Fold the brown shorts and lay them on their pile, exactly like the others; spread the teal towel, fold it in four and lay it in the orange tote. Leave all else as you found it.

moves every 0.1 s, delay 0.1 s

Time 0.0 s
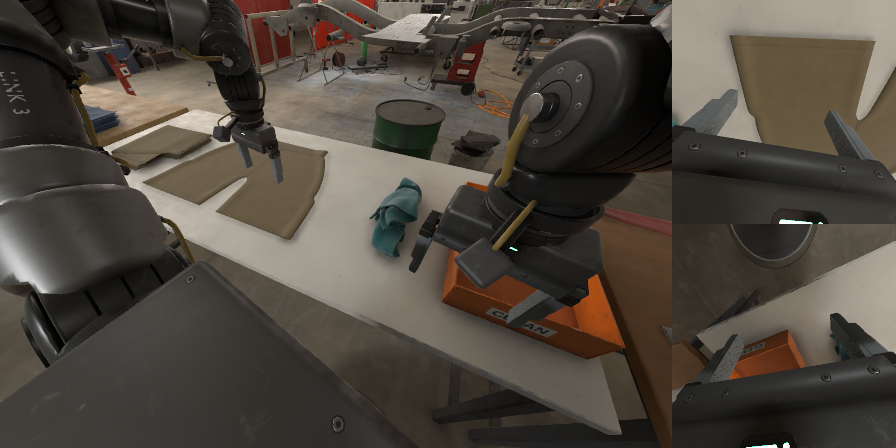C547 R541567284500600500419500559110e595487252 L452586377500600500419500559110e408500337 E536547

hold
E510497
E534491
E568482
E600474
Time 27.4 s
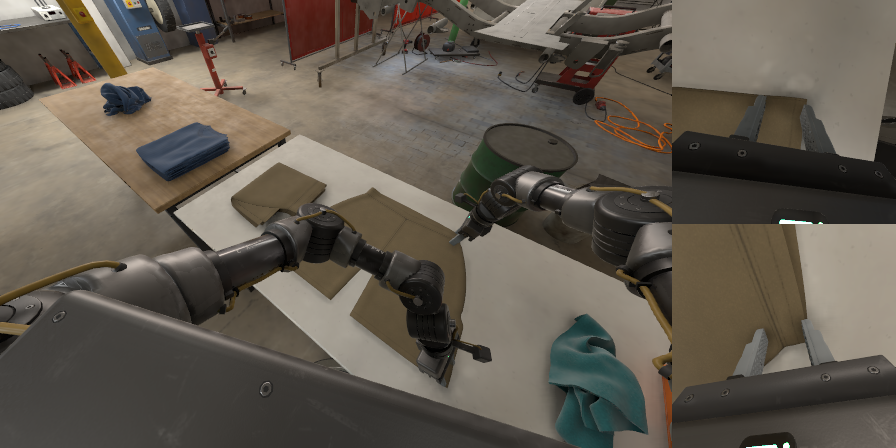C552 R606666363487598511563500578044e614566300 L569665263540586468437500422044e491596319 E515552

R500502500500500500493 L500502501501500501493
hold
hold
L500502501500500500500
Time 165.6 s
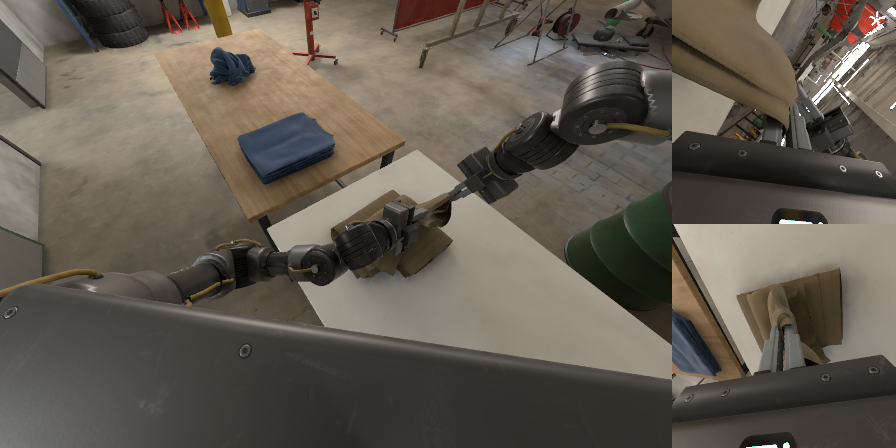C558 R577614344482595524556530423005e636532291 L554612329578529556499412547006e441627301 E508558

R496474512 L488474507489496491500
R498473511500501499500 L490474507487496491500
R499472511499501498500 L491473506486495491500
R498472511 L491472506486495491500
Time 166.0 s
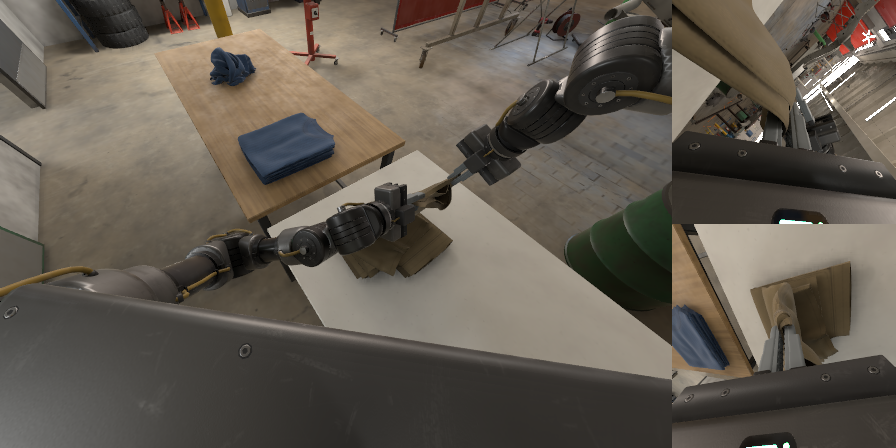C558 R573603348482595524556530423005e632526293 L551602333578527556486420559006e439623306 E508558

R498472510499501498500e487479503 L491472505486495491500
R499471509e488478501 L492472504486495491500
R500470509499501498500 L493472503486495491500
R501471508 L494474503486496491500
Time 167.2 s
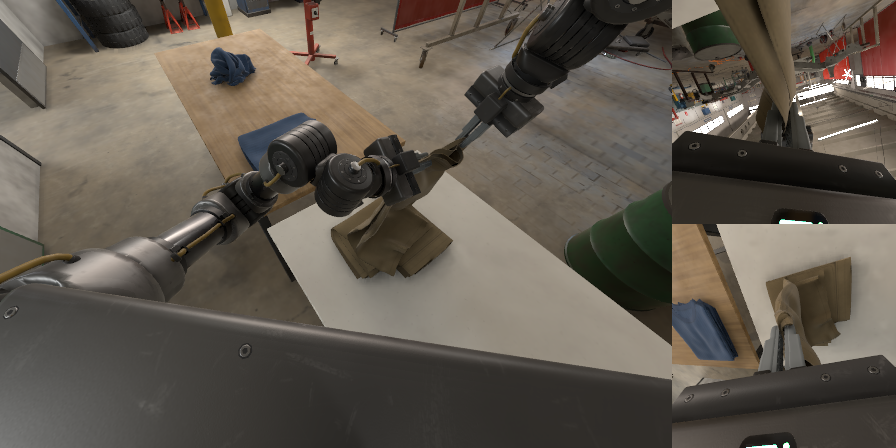C558 R569581353485597520557526422005e622510294 L547579337578527556460452578006e449601325 E508558

hold
L497502498
hold
hold
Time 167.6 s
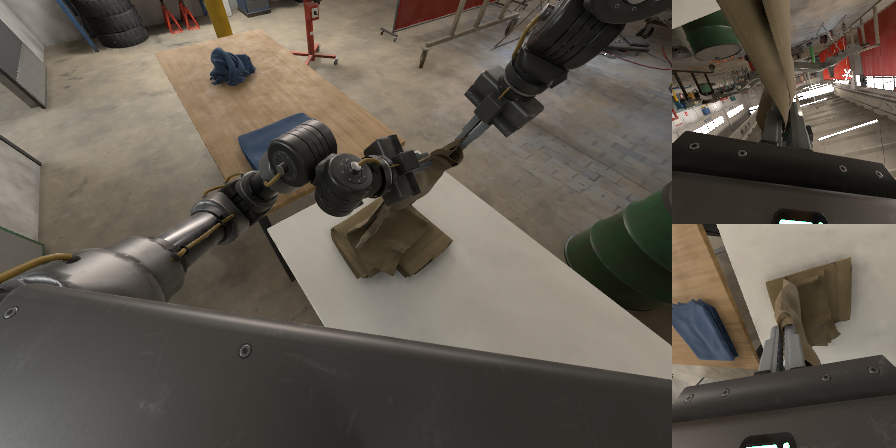C558 R569581353484597520557526422005e622510295 L547580337578527556461452578006e449600325 E508558

hold
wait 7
R505500501 L498502498
R506498500 L500500497499500499500
R508495498500501499500 L502497495498499498500e502486508
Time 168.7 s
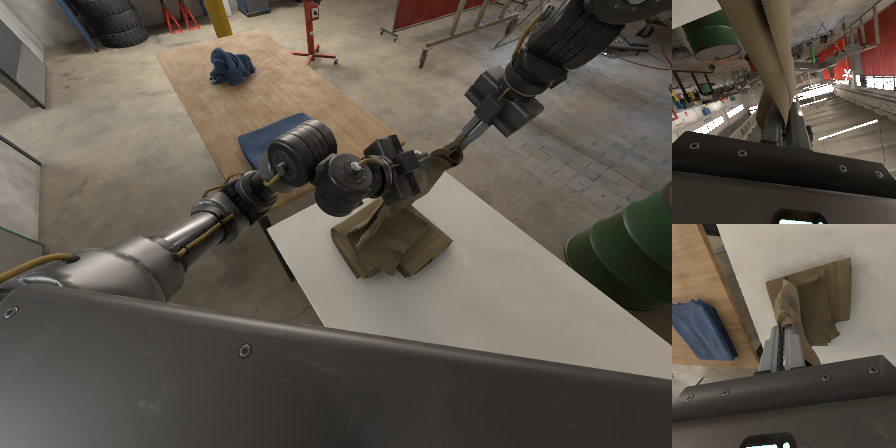C558 R570581353484597520557525422005e622510294 L547579337578527556460452578006e449600325 E508558

R509491495499501498500e500488492 L505493493496499497500e504472516
R510489492499501498500e499482490 L507490491496499496500e506462519
R510487490498501498500e499483489 L509490490495498495500e509460518
R509488490498500498500 L509490491495498495500e511459516
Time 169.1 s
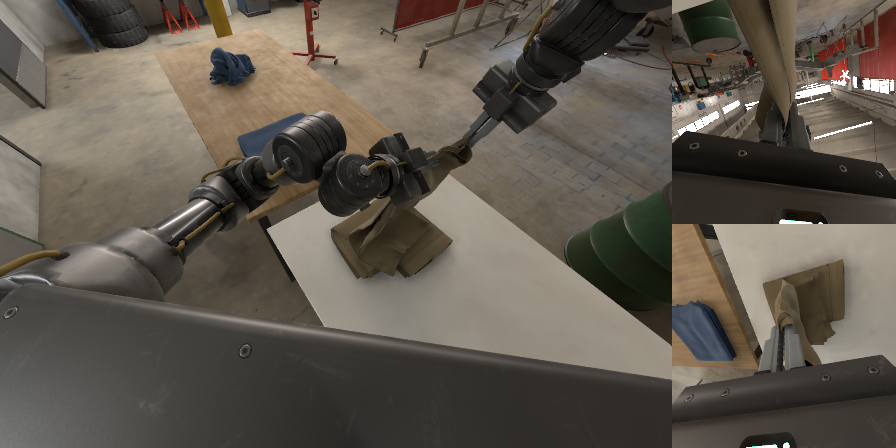C558 R572578350486597519557524421005e623506292 L549576335579525556457457579006e451592329 E508558

R508490492 L507491493496499496500e510464511
R506493494499500499500e499490493 L506493495497499497500e510472508
R503496497 Le506483504
hold
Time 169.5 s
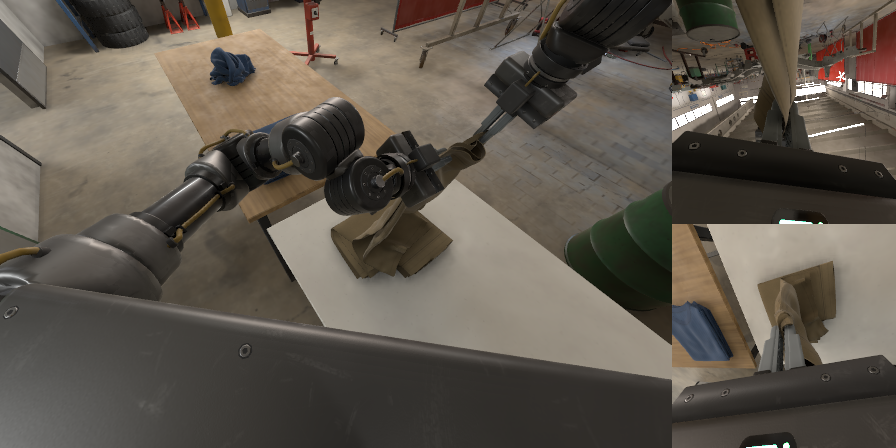C558 R574574347488598517557521420005e623502289 L552572332579523557453463580006e454579334 E508558

hold
hold
hold
R502499500 L500499500
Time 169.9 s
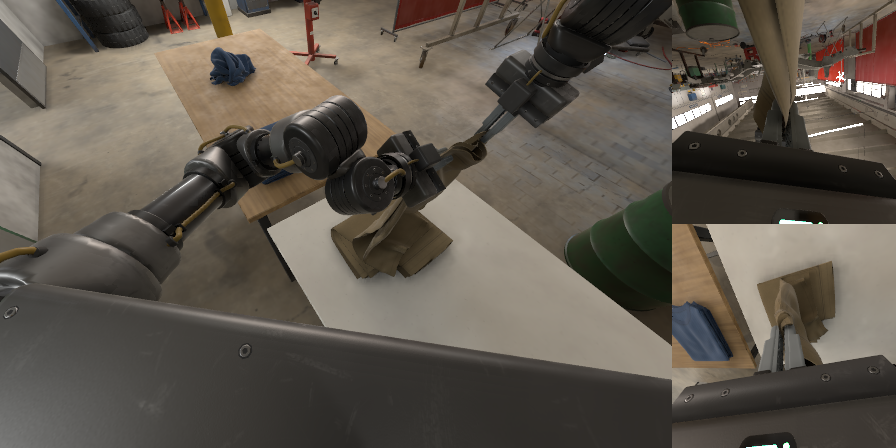C558 R574574347488598517557521420005e623501288 L552572332579523557453463580006e455577335 E508558

R501494500e500494500 L500495499e501493500
R501486500e499486501 L500487499e501487500
R500478500e499479501 L500479499e502477500
R500473500e499475500 L499473499e504466502
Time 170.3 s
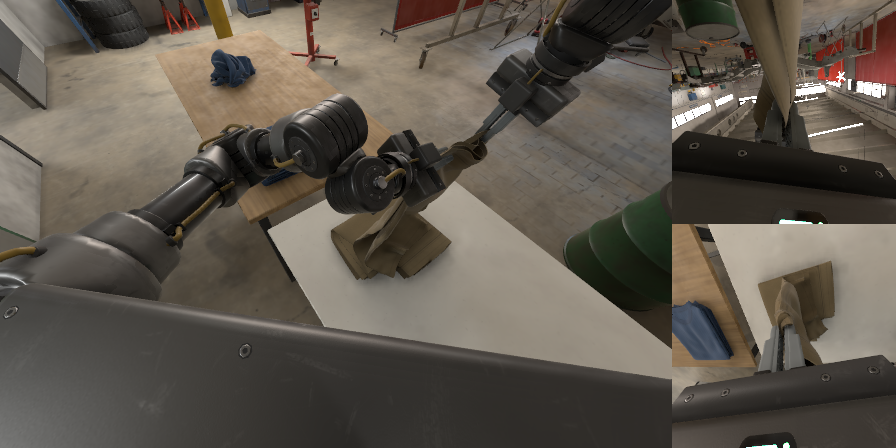C558 R574573347488598517557521420005e622502288 L552572332579523557453463580006e455578335 E508558

R501472500e498474500 L500472499e505464502
R501475500e499476500 L500476499e503471501
R501477501e499478500 L500479500e501477500
R501479501e499479501 L500480501e500478500
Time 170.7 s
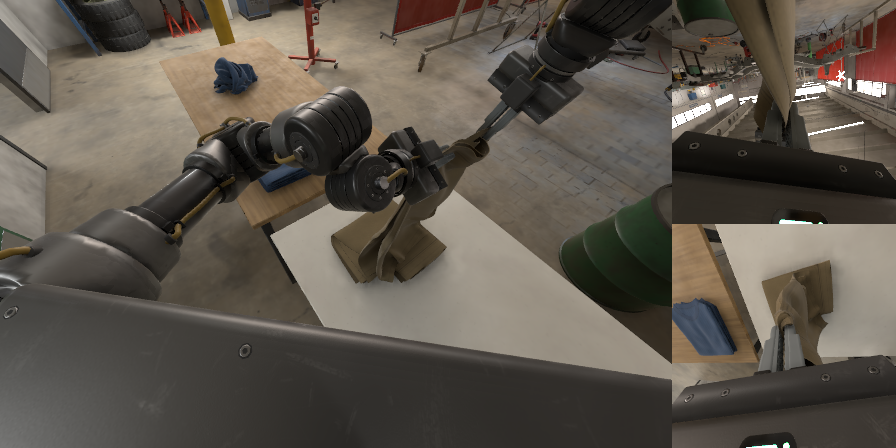C558 R574572347488598517557521420005e622501288 L552571332579524557453463580006e457574336 E508558

R501479501e500479501 L500479501e500478500
R501479500e500479501 L499479500e500478500
R500479500e500479501 L499479499e500479500
R500479500e500478501 L500479499e500479500
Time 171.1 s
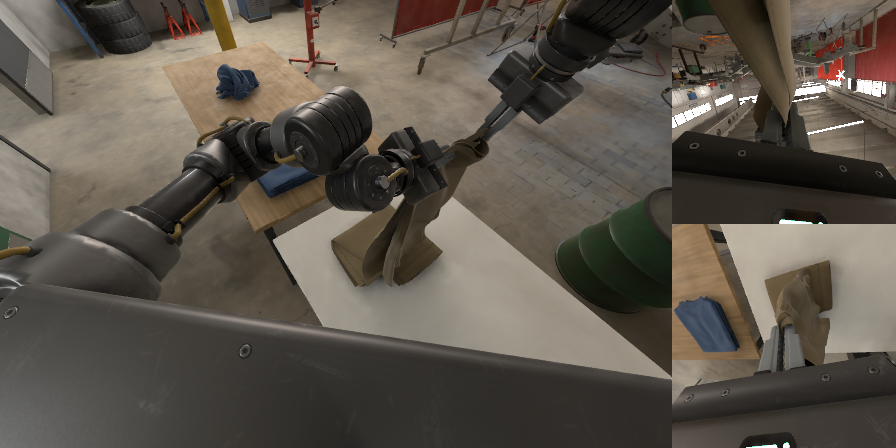C558 R574572347488598517557521420005e622501288 L552571332579524557453463580006e457574336 E508558

R501480500e500479501 L500481500e498483499
R501485500e501482502 L499486500e495493497
L499493500e496499497
Le498502498
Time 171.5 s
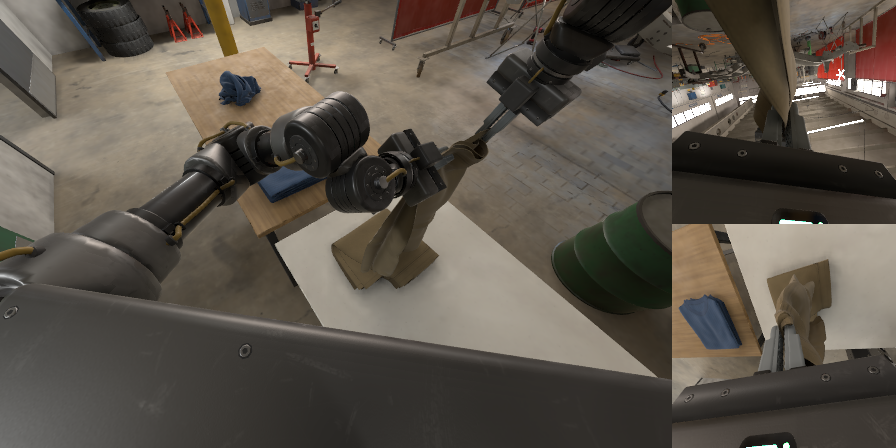C558 R574573347488598517557521420005e622501288 L552572332579524557453463580006e456575336 E508558

hold
hold
hold
hold
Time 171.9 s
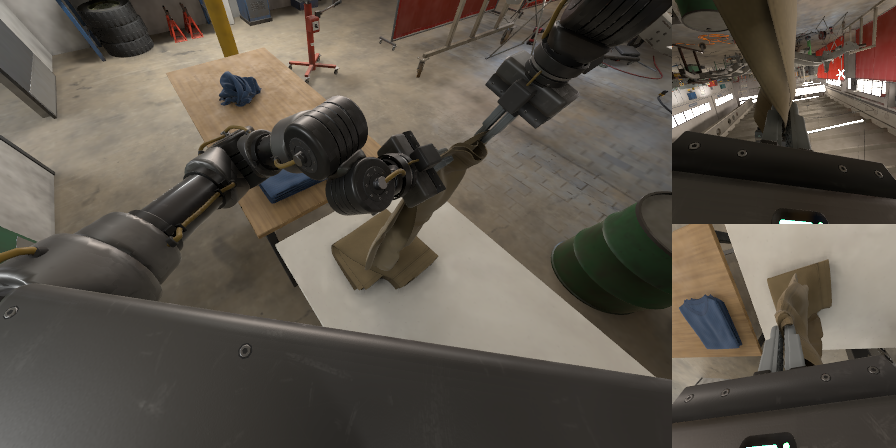C558 R574574347488598517557521420005e623501288 L552573332579524557453463580006e455577335 E508558

hold
R500499500
hold
hold
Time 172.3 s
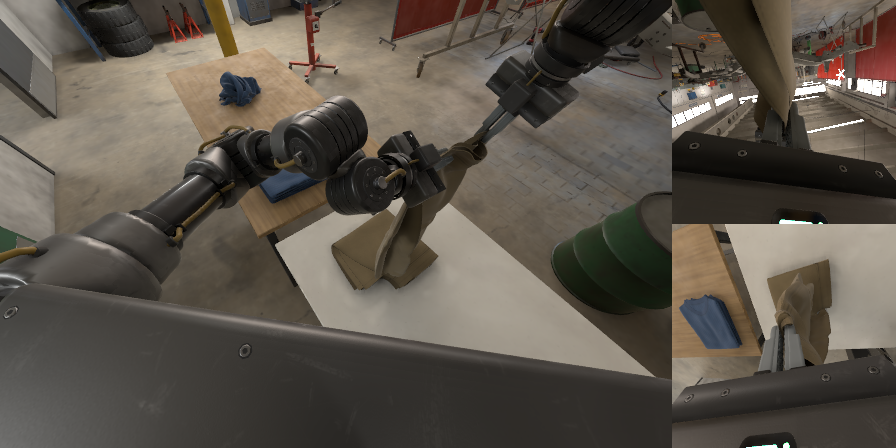C558 R574574347488598517557521420005e623501288 L552572332579524557453463580006e455577335 E508558

hold
hold
hold
hold
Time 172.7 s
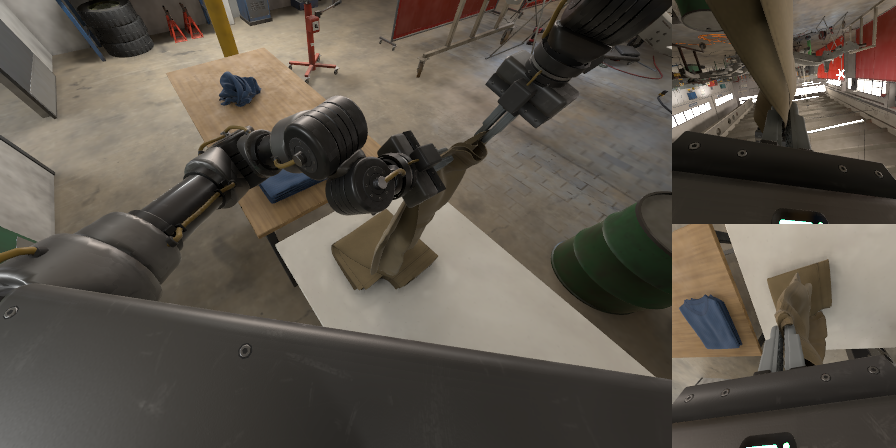C558 R574574347488598517557521420005e623501288 L552572332579524557453463580006e455577335 E508558

hold
hold
hold
hold
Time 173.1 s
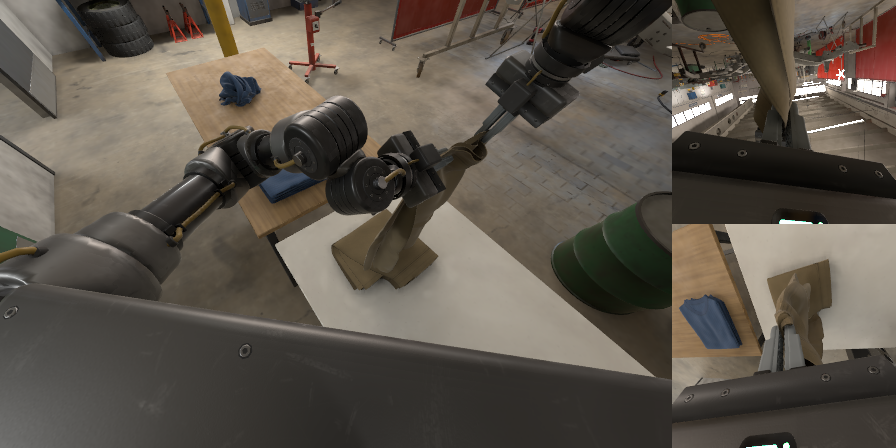C558 R574574347488598517557521420005e623501288 L552572332579524557453463580006e455577335 E508558

hold
hold
hold
hold
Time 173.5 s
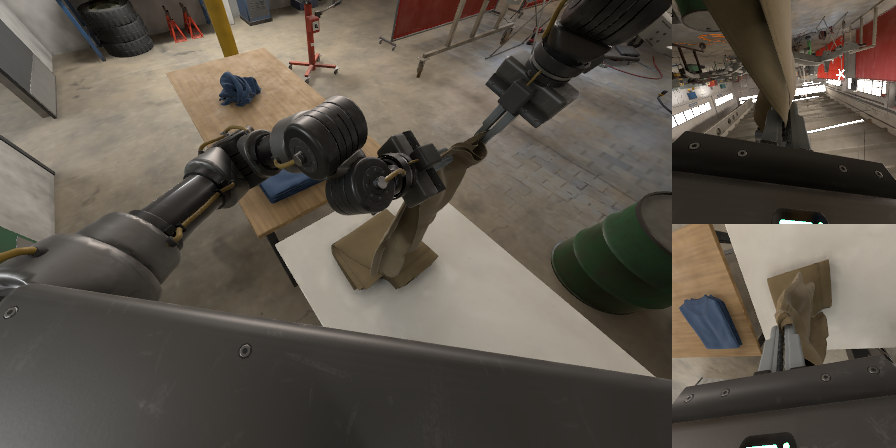C558 R574574347488598517557521420005e623501288 L552572332579524557453463580006e455577335 E508558

hold
hold
hold
hold
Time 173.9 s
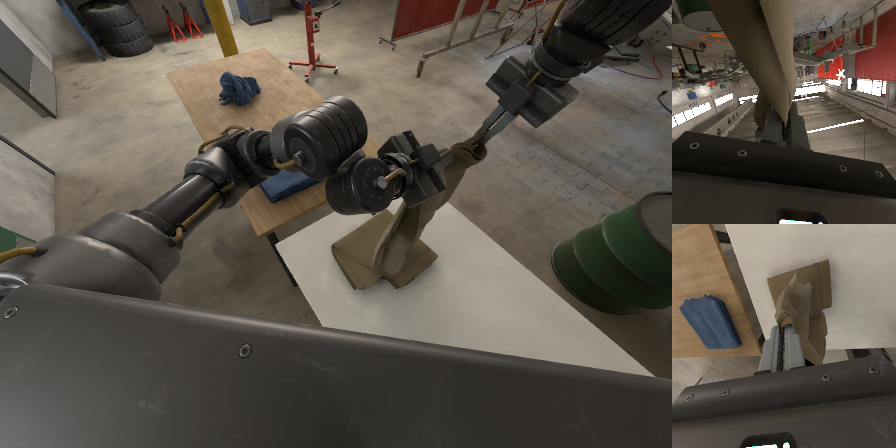C558 R574574347488598517557521420005e623501288 L552572332579524557453463580006e455577335 E508558

hold
hold
hold
hold
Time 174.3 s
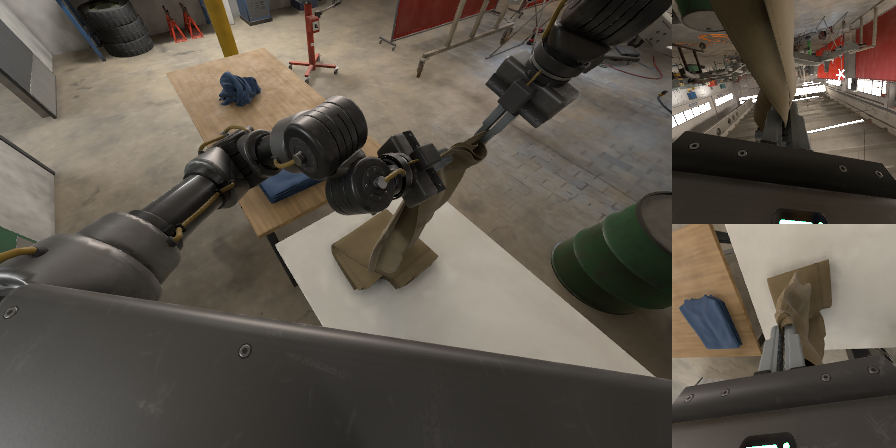C558 R574574347488598517557521420005e623501288 L552572332579524557453463580006e455577335 E508558

hold
hold
hold
hold
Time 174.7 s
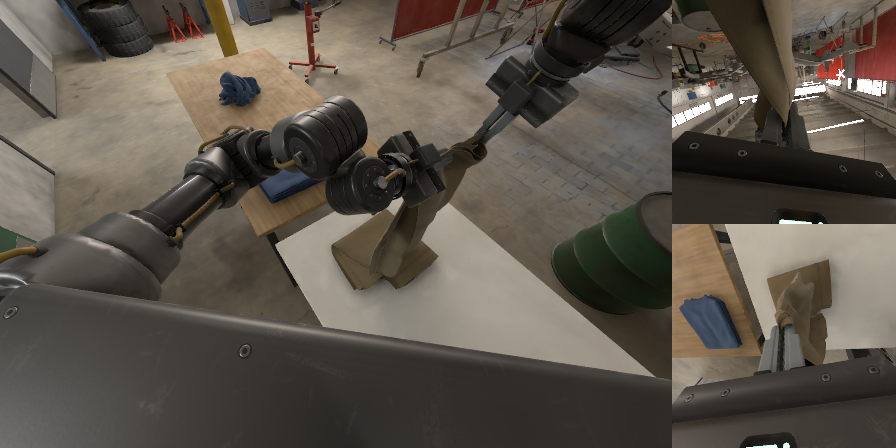C558 R574574347488598517557521420005e623501288 L552572332579524557453463580006e455577335 E508558

hold
hold
hold
hold
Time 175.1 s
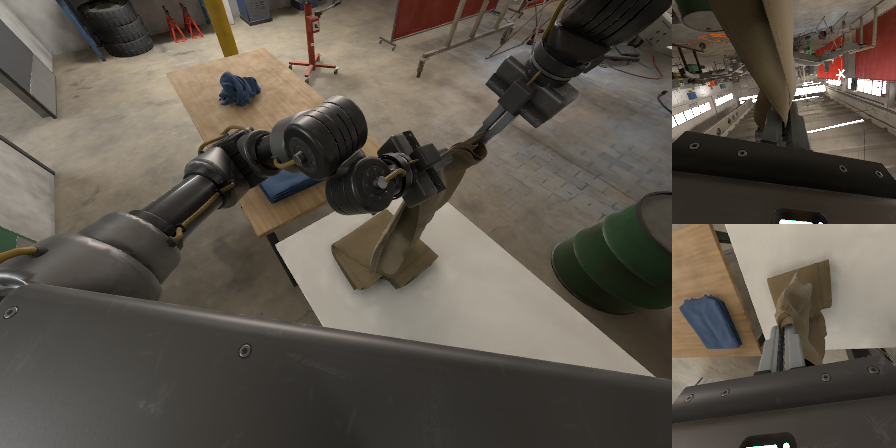C558 R574574347488598517557521420005e623501288 L552572332579524557453463580006e455577335 E508558

hold
hold
R504499495500500499500 L504500494499501502500e510474505
R508499489 L509499487500502504500e520443508
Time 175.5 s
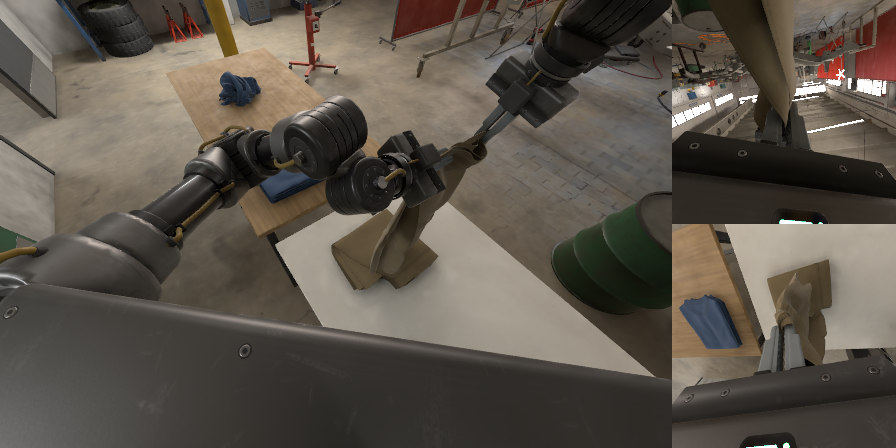C558 R574574347488598517557521420005e623501288 L552573332579524557453463580006e455577335 E508558

R513499483 L513497481501502506500e530406506
R516499479 L515498479501501507500e535397495
R517499477499500500500 L515498479501501508500e537411485
R516499477499500499500e512494480 L514499479501502509500e534433479
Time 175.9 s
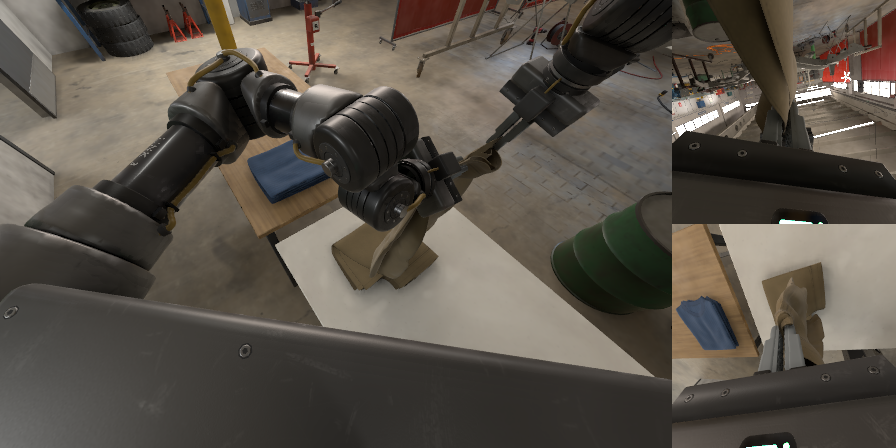C558 R579574341488598517557520420005e627501283 L558572325578529555458459581006e465547336 E508558

R514499480e510492479 L512499480501502509500e530447477
R512499482499500499500 L510500482501502509500e525456477
R511499483 L510500482501503509500e520463478
R511499485499500499500 L510500483501503509500e516468480
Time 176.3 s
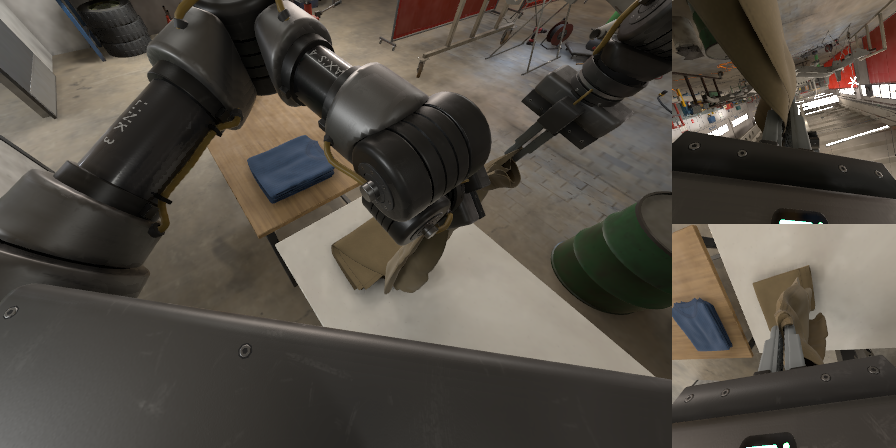C558 R585573333489598516557519420005e632500276 L563572318576537554466452581006e478524328 E508558

R511500486499500499500 L510501485501503509500e513473481
R509500488 L508501487501503509500e510478484
R507503490499500499500 L505504490501502508500e509485487
R505506492 L503507491e510491489
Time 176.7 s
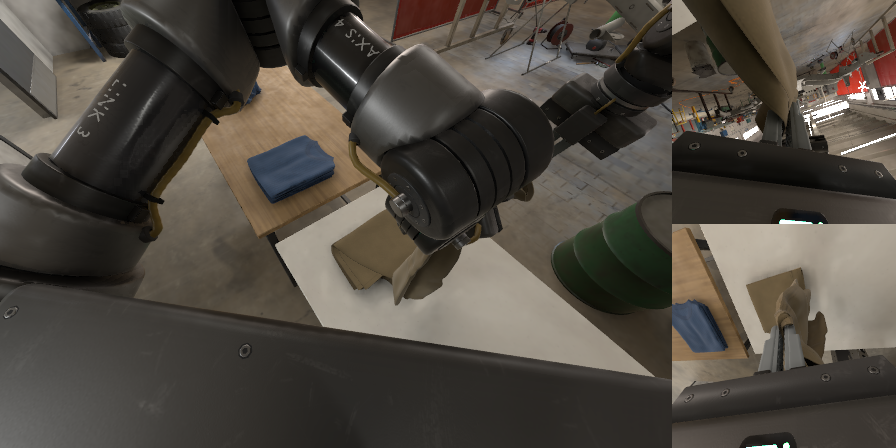C558 R588574328490598515557518420005e635500271 L567573313573544552474448581006e484513320 E508558

R504514494 L502514493500501503500e512505494
R504521495 L503520494e512516499
R502524498 L502523497
R500520502 L499521501
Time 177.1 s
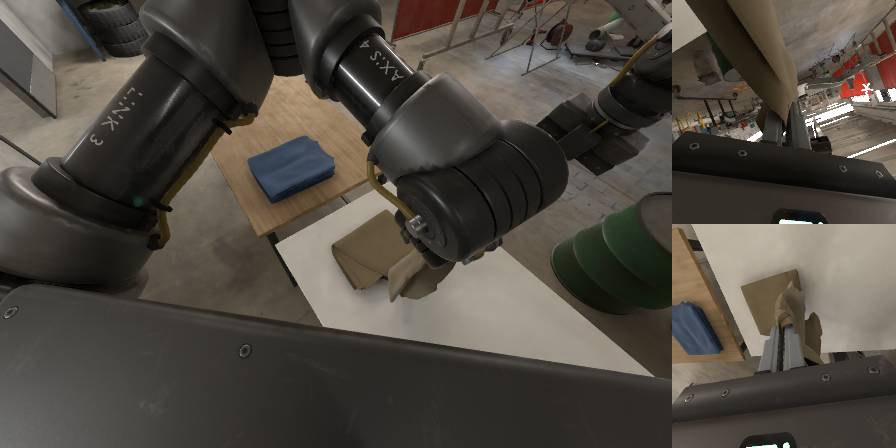C558 R590580325491599514558517420005e638503270 L569579310572547551478446581006e489514318 E508558

R495516507501500501500 L494516506
R490513512502500501500 L489514511
R487512516 L485512515
R486511519501500501500 L484511519
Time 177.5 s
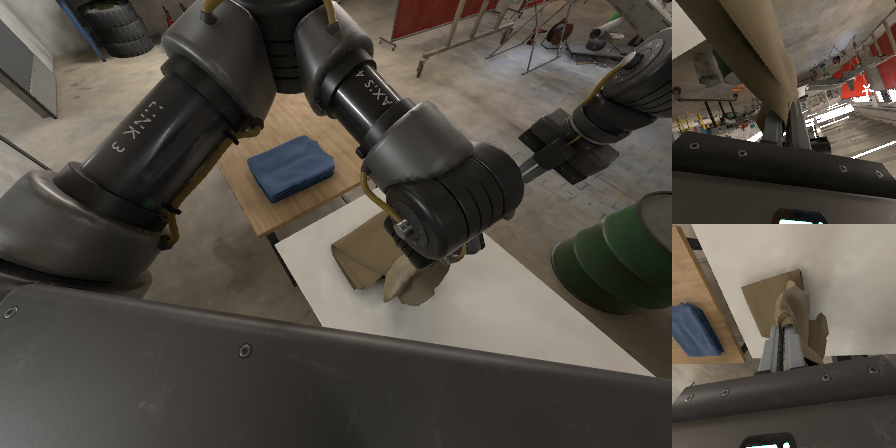C558 R589586327489598515557519420005e638507274 L567585312572547551478446581006e488520321 E508558

R486510520502500501500 L485511519500500500500
R488509519 L487510518
R489508517502500501500 L488509516501500499500
R489507516502500501500 L487508516
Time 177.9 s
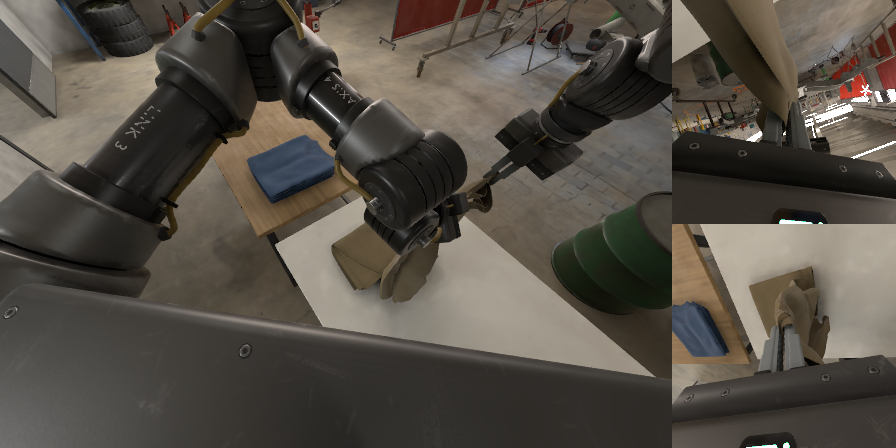C558 R583591335488598517557521421005e635509280 L561589320572547551477446581006e479526328 E508558

R487507517502500501500 L486507516501500499500
R487506518502500501500 L485506517e467515515
R487506518502500501500 L485507518501501499500e464518516
R487506518502500501500 L486507518501501498500
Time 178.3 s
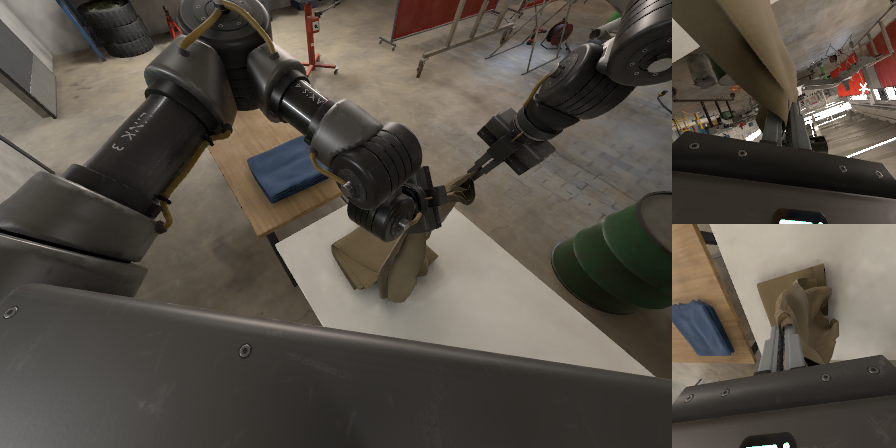C558 R579593341487597519557523421005e631511287 L557592326572545552476445580006e468533334 E508558

R488507518502500501500 L486507517
R488506518502500501500 L486506517501500499500
R488506517503500502500 L486506517501500499500
R488506517503500502500 L487507516501500499500
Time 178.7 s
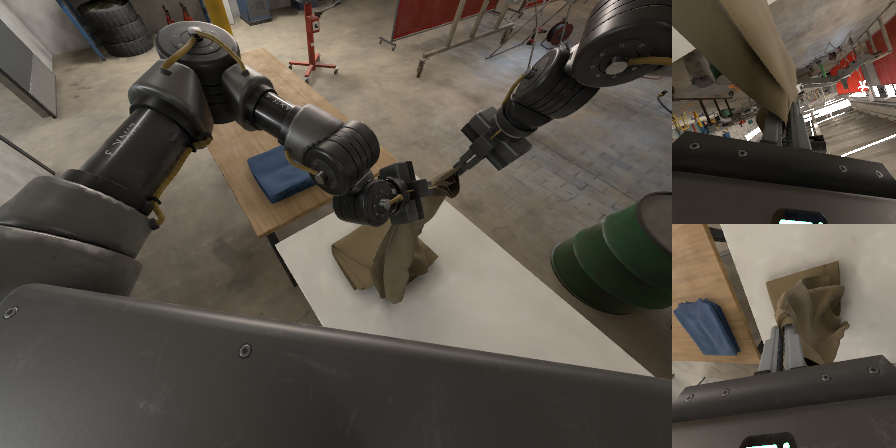C558 R573597349485597521556526422005e627513292 L552595334573543552476445580006e454541339 E508558

R488507517503500502500 L487507516501500499500
R488507517504500502500 L486508516501500499500e469518502
R488507517504501503500 L486508518501500498500e468518502
R488507517504501503500 L486508517e471517499
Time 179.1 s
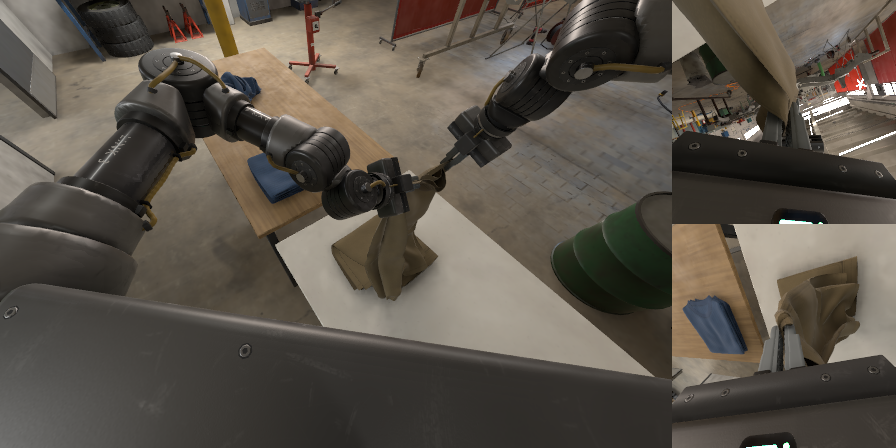C558 R568600356483595525556531423005e624516297 L547599340574542553475444579006e442549341 E508558

R488507518504500503500 L486508517501500499500
R489507517504500502500 L487507516501500499500
R489507517504500502500 L487508517501500499500
R489507517504500502500 L486509517501500499500
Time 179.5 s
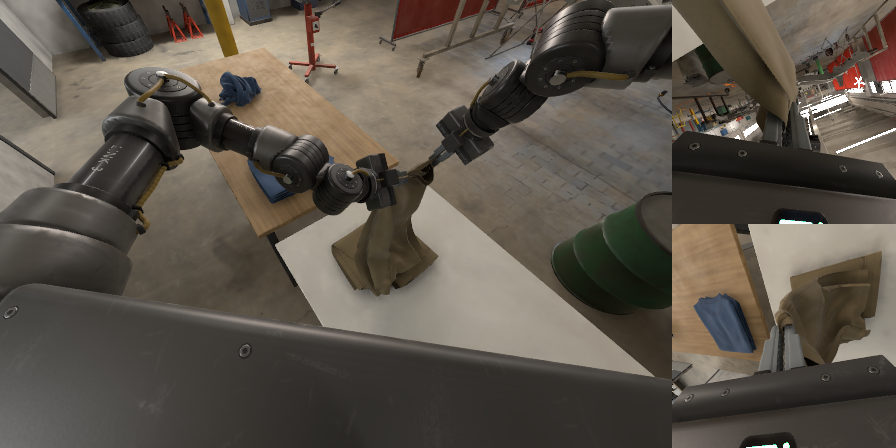C558 R564602362480593529554535424005e621520301 L543601346575540553474444579006e432555340 E508558

R488507518504500503500 L486508517501500499500
R488507517504500503500 L486508516501500499500
R488507517504500502500 L486508517501500498500e481509496
R489507517504500502500 L486509517502500498500
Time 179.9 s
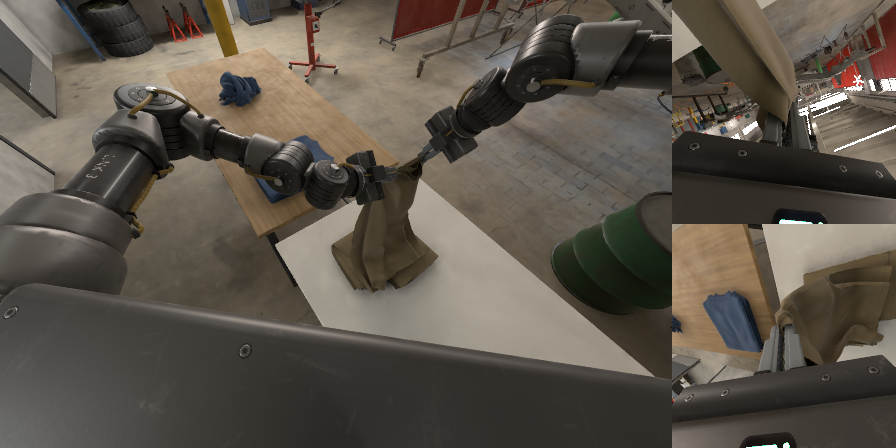C558 R559606369476591533553541426005e618524304 L538604353575538553473444578006e424560339 E508558

R489507517504500502500 L486508517502500498500
R489508516504500502500 L486509516502499498500
R489508517504501502500 L486509516502499498500
R489507517503500502500 L486509516502500498500
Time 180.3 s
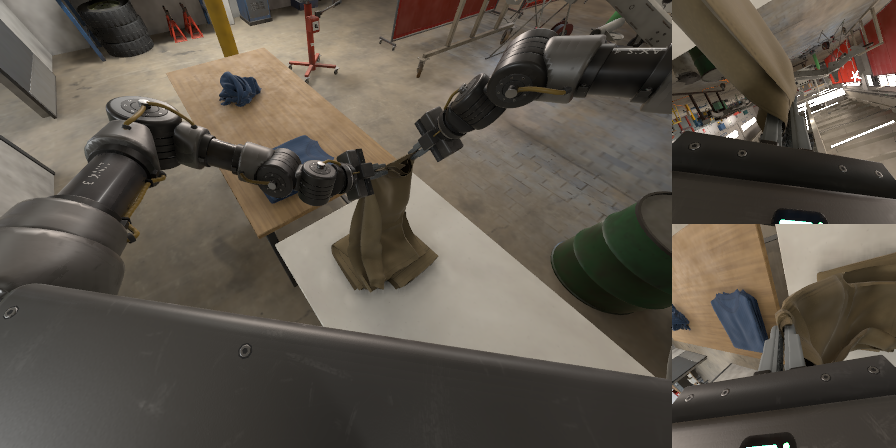C558 R554609376474589538552546428005e614528308 L533608360577534554471443577006e417565337 E508558

R490506515503500502500 L488508515
R493504511 L490506511501500499500
R496503506502501501500 L493504506
R499500503
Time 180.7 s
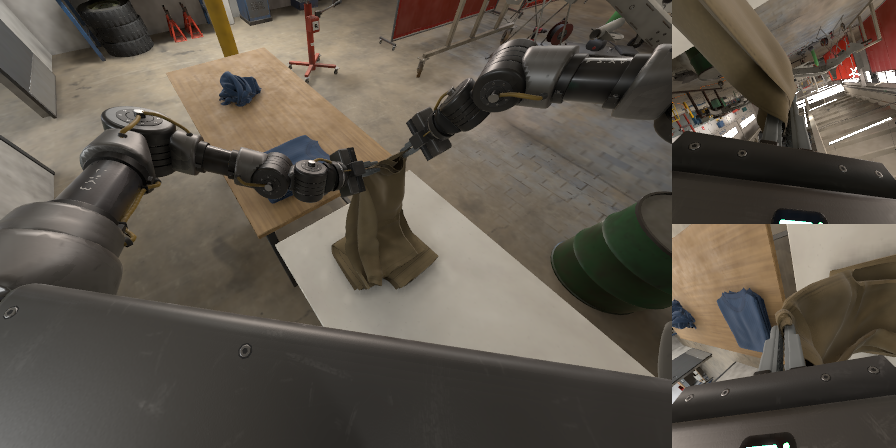C558 R550612381472587540551549429005e611531311 L529611366577532555470442576006e413568335 E508558

hold
hold
hold
L498500500
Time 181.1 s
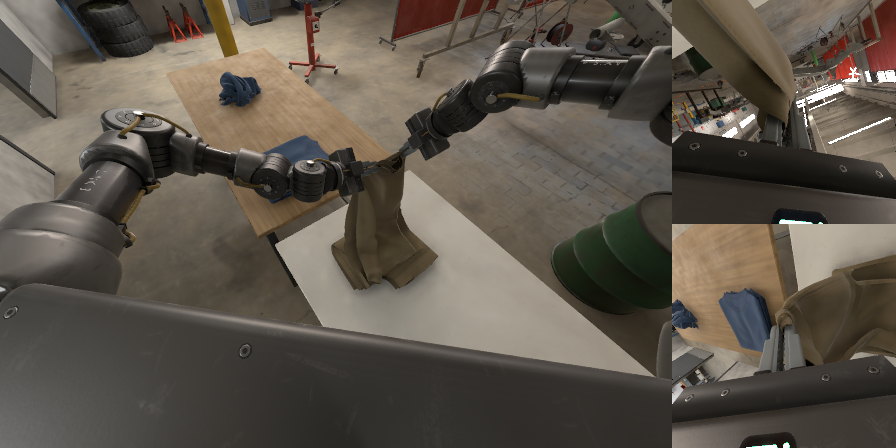C558 R550612382472587541550550429005e610532311 L528611366577532555470442576006e412569335 E508558

hold
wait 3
R501499500500500500510
R501499500500500500507
hold
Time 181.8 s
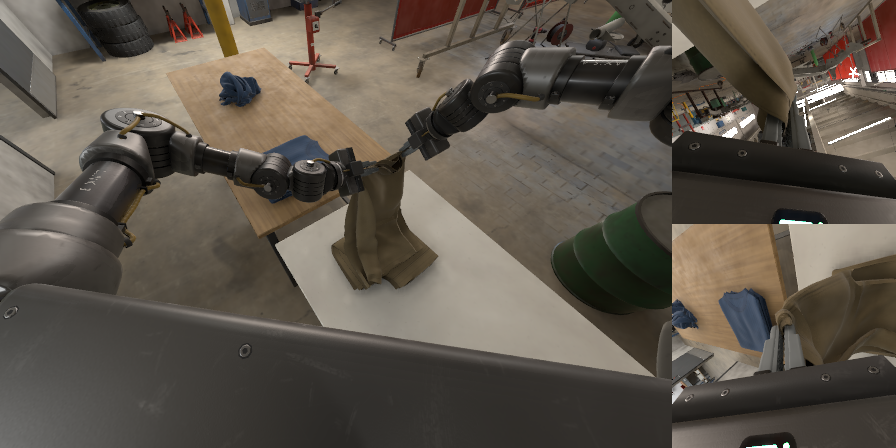C558 R550612382472587541550549429005e610532311 L528611366577532555470442576006e412569335 E508558

hold
R500499499501500500512
hold
hold
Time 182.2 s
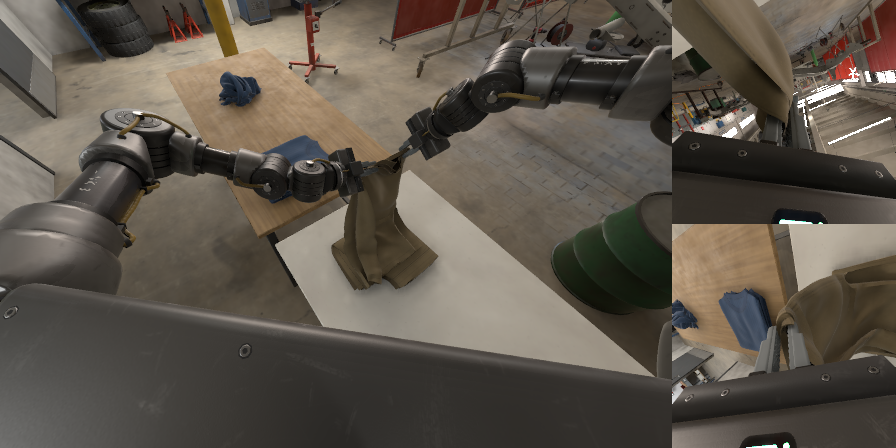C558 R550612382472587541550550429012e611532311 L528611366577532555470442576006e412569335 E508558

R500500500
R500500500500500500511
hold
hold
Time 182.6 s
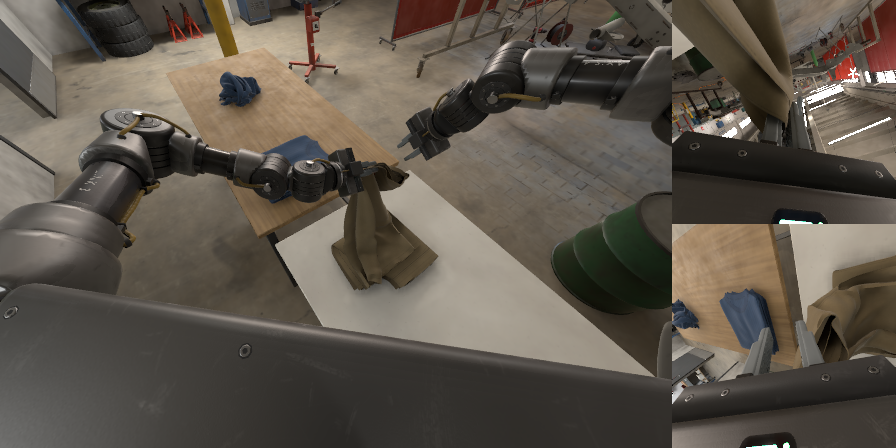C558 R550612382472587541550550429035e611532311 L528611366577532555470442576006e412569335 E508558

hold
hold
hold
R501491497
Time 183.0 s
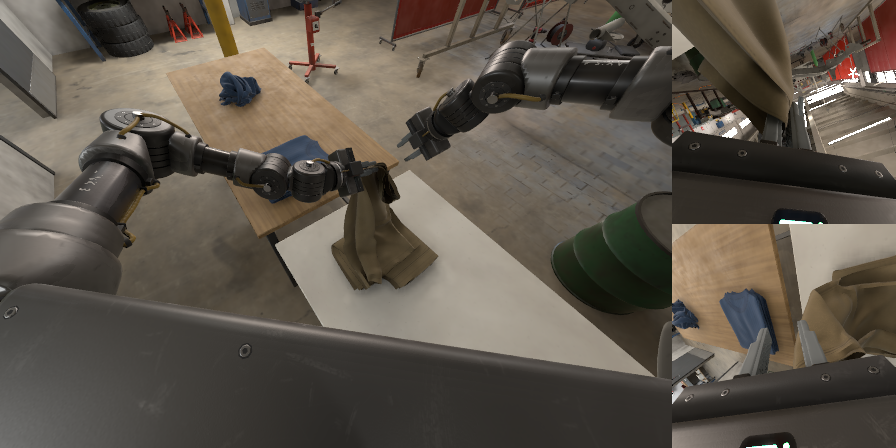C558 R550612382472587541550550429035e611532311 L528611366577532555470442576006e412569335 E508558

R503482494e503485495
R506473490
R508472485499500499497
R512481481
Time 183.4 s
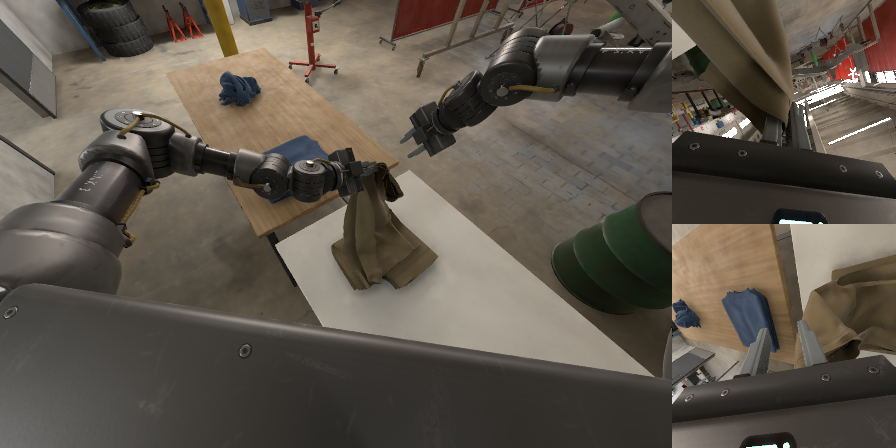C558 R551606380472587541550550429035e612527309 L528611366577532555470442576006e412569335 E508558

R515494478
R519506474
R521510472500500501496
R523515469
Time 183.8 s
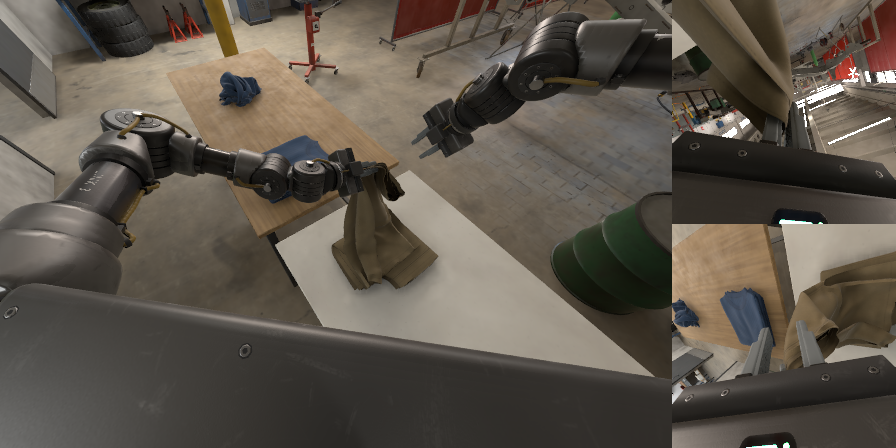C558 R557602371473587541551549429032e620524303 L528611366577532555470442576006e412569335 E508558

R523517468500500500497
R521519470500499500500e525510480
R519520474500499500496e521510482
R514521480
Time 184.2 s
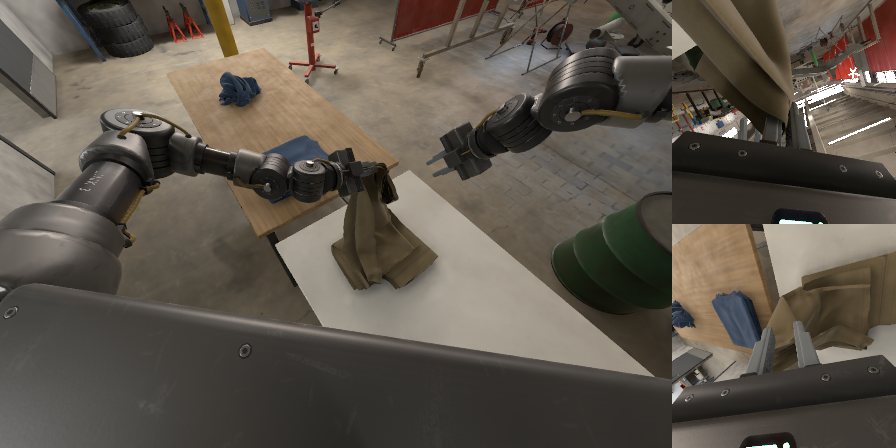C558 R566609359472587541550550429025e631528295 L528611366577532555470442576006e412569335 E508558

R510522484500500500497
R506523486
R504525486500500500496
R501528484
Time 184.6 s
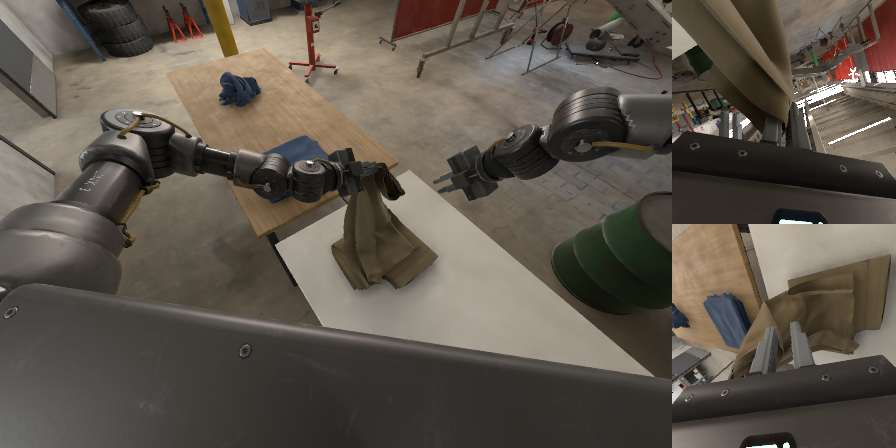C558 R571618352472587541551550430018e637534290 L528611366577532555470442576006e412569335 E508558

R499529484500500500496
R498531484
R495532484e501520501
R493535484e498521505
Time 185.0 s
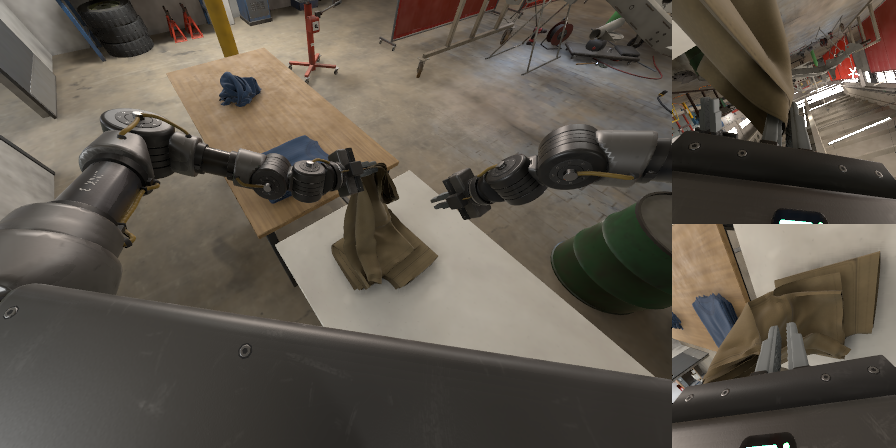C558 R571629346472587541551550430009e639542289 L528611366577532555470442576006e412569335 E508558

R491536485500500500491
R489539485
R489539486
R489533489
